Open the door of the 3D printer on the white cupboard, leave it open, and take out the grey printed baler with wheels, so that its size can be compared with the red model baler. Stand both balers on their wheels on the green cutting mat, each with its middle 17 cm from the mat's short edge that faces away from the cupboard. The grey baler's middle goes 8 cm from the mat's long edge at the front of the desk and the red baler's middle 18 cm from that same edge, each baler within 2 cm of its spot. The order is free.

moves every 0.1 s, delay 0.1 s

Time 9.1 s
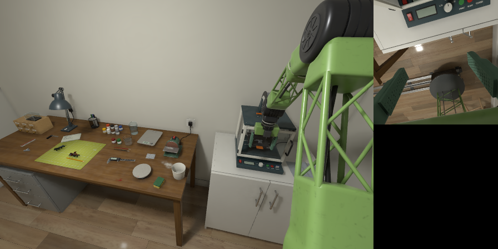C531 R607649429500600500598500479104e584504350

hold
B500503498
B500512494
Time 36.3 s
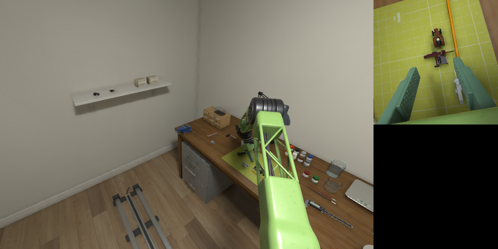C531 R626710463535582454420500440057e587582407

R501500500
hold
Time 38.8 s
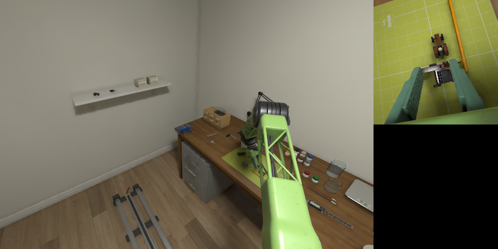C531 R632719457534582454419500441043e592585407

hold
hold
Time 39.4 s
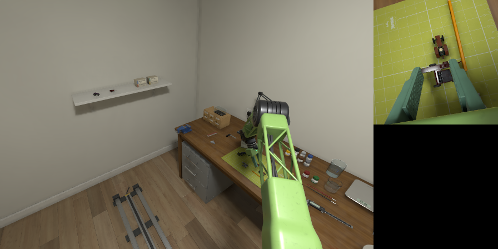C531 R632717459534582454419500441043e592585407

R503504539
R503504538
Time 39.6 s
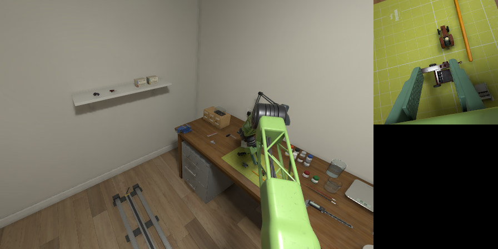C531 R633718465534582453419499441043e592590409

R503506530
R502509517
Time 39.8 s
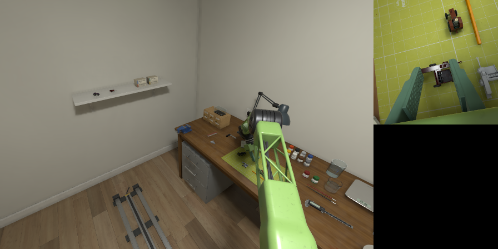C531 R633719473533582453419499441043e592599412

R501513507
R500513503
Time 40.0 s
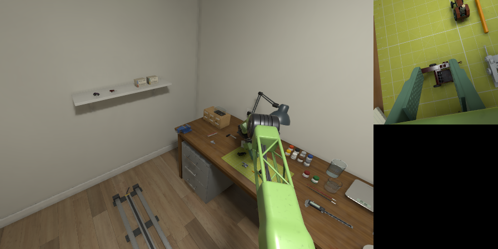C531 R634721478534582453419499441043e592605413

R500513501
R500508500
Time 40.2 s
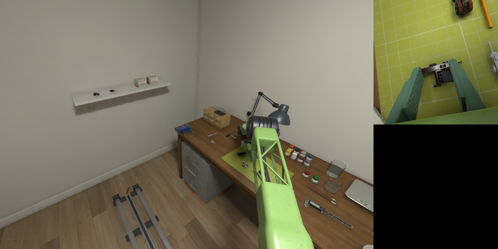C531 R634724478534582453419500441043e592609414

R500502500500500500510
R500500500501500500509
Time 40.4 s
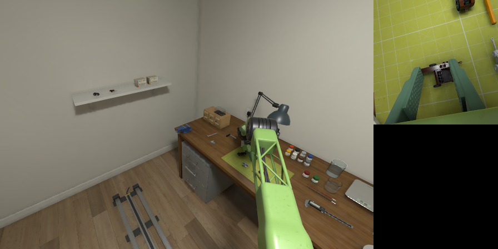C531 R634725478534582453419500441043e592609414

hold
R500500499500500500500
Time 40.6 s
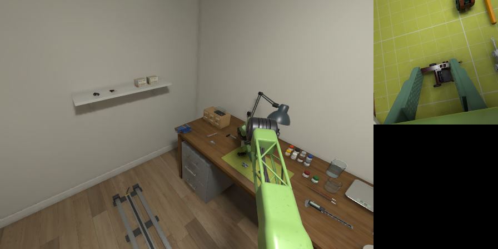C531 R634725478534582454419500441050e592609414

hold
hold
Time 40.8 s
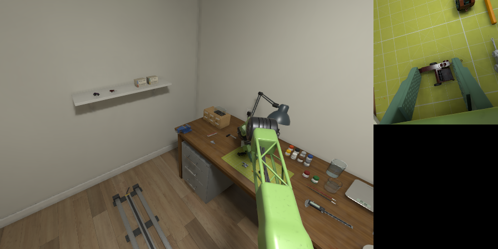C531 R634725478534582454419500441052e592609414

hold
hold
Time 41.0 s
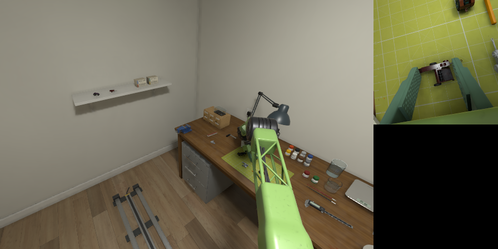C531 R634725478534582454419500441052e592609414

R497493504
R492484509500500500540
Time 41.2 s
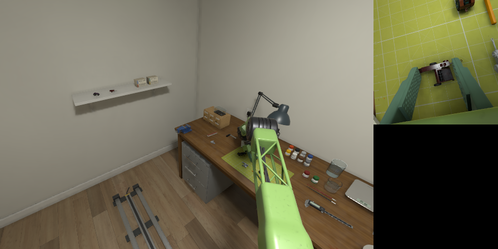C531 R633724479534582454419500441052e591609414

R484474510500500500540
R478469509500500500540
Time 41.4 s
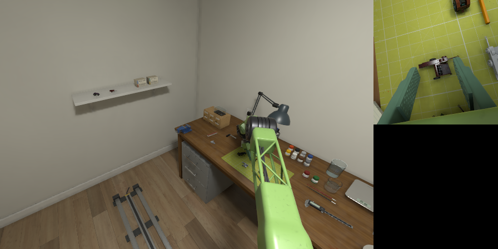C531 R631721481534582454419500441062e591608414

R472466507500500500536
R469467505
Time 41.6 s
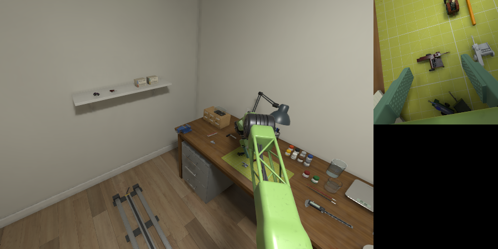C531 R626713483534582454420500441089e587604414

R474472503
R483481502
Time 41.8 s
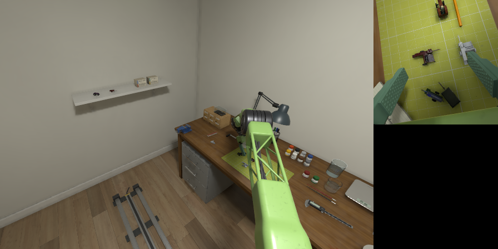C531 R618705484534582454420500441104e581596413

R492492501
R497498500
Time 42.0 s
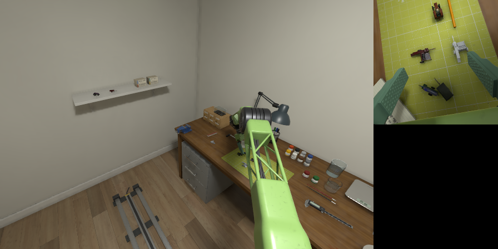C531 R616703484534582454420500441104e580595413

hold
hold
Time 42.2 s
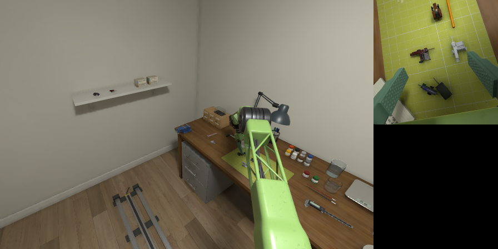C531 R616703484534582454420500441104e580595413

hold
hold
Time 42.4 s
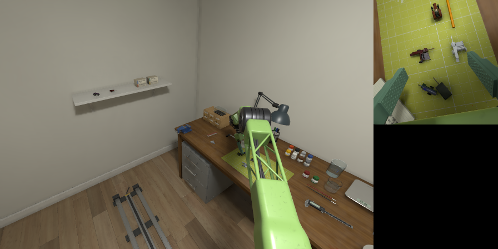C531 R616703484534582454420500441104e580595413

hold
hold
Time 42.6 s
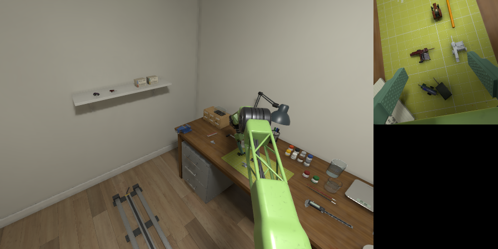C531 R616703484534582454419500441104e580595413

hold
hold
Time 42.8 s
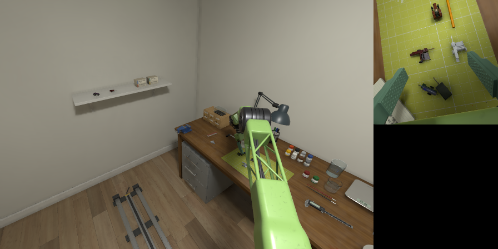C531 R616703484534582454419500441104e580595413

done
